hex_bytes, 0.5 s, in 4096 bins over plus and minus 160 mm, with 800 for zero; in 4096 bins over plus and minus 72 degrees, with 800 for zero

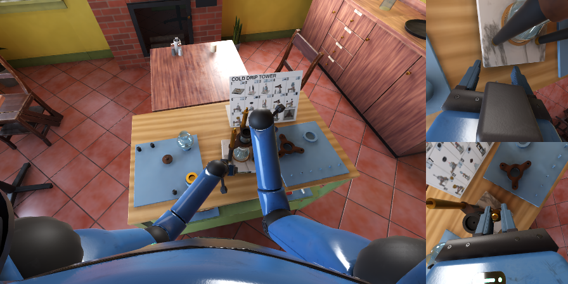R 221 641 461, 31 87 39, 78 0 -63, 21. L 76 846 387, 29 87 41, 95 -22 -21, 69. Base. Head 3 57. Camera 917, 0 84 54, 100 0 0

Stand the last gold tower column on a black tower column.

8027FD80180580280378480080080080080080042C800800800800800
